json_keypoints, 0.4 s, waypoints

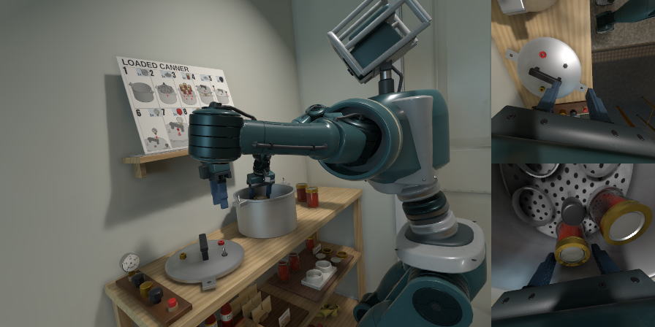R 539 -17 102, 30 -14 -94, 40 91 -1, 68. L 395 329 202, -2 1 -100, -94 35 2, 50. Base. Camera -151 789 397, 68 -73 -13, -74 -67 -12
{"right": {"points": [503.4, 0.1, 214.8, 521.5, -57.2, 102.0, 557.2, 23.4, 101.2]}, "left": {"points": [397.0, 328.2, 322.0, 362.3, 341.1, 202.6, 428.0, 316.5, 201.4]}, "base": [0.0, 0.0, 0.000]}

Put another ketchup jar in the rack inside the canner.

{"right": {"points": [480.8, -9.3, 287.4, 494.8, -69.2, 174.1, 535.7, 15.7, 173.4]}, "left": {"points": [396.5, 328.4, 322.3, 361.9, 341.4, 202.8, 427.7, 316.7, 201.8]}, "base": [-0.1, 0.0, 0.000]}
